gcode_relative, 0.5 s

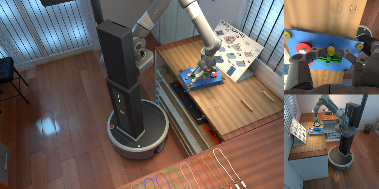R 270 -436 900, -2 1 -100, -87 49 2, 17, tips 0 -23 157, 30 119 161, 0 18 160, -30 119 161. Base. Camera -793 -794 1955, 49 44 -76, 62 -78 -5

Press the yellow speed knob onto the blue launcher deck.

G91 G1 X-2.1 Y-1.2 Z-30.8 A2.0 B1.0 C0.0 S2.4
